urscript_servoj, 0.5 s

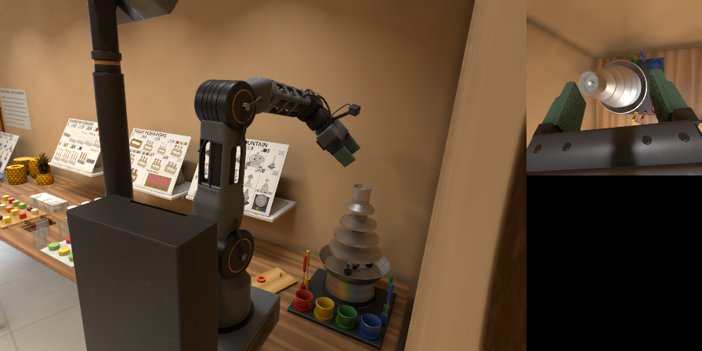R joints 10 -4 103 -46 67 -85, 440 -191 535, 18 -70 -69, -98 -5 -20, 78. Torso joints 580. Base. Camera -481 -359 727, 86 42 -28, 44 -90 4
servoj([0.1699, -0.0724, 1.7903, -0.7969, 1.1680, -1.4841])
rq_move(43)
set_torso([0.580])
set_base([0.000, 0.000, 0.0000])

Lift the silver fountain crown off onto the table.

servoj([0.1464, 0.1235, 1.9291, -1.4268, 0.8393, -1.2412])
set_base([0.000, 0.000, 0.0006])
